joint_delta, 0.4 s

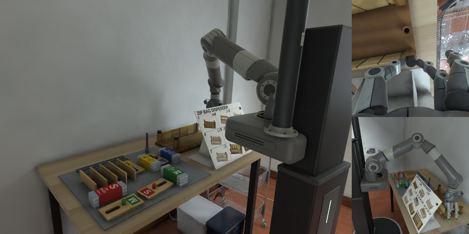R joints -6 58 -43 87 29 63 25, 633 -237 104, 0 0 -100, -6 -100 0, 26, tips 0 -25 175, 30 95 176, 0 25 179, -30 94 177. Torso joints 763. Base. Camera -404 749 493, 81 -54 -24, -55 -84 2

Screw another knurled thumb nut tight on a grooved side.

R570455616501396442138507t500496500i500514492m500503499r500514492 B500500500
